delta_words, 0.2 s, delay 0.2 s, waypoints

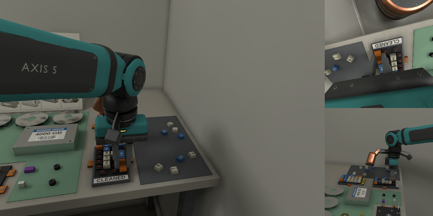R -74 348 388, 0 100 0, -97 0 -24, 16. Camera 379, 3 45 89, 100 -7 0

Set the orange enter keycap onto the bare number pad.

R right 0 tipaway 0 open 9
